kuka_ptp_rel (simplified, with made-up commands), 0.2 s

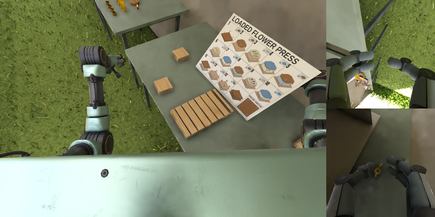R joints 27 47 42 96 -65 -16, 610 -558 35, 70 43 -57, 68 -66 33, 22, tips 0 -20 145, 12 19 147, -12 19 147. L joints 21 -1 101 0 -87 -55, 634 231 86, 58 -1 -82, -47 82 -34, 24, tips 0 22 129, 12 -20 131, -12 -20 130. Torso joints 672. Base. Camera 116 -4 613, 45 -1 -89, -3 -100 0

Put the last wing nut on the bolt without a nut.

R: PTP_REL {A1 1.02, A2 -1.06, A3 -2.84, A4 -0.24, A5 0.09, A6 -2.38}
R: GRIP(22.1)
L: PTP_REL {A1 0.03, A2 0.00, A3 -0.06, A4 0.00, A5 0.02, A6 0.00}
L: GRIP(24.6)
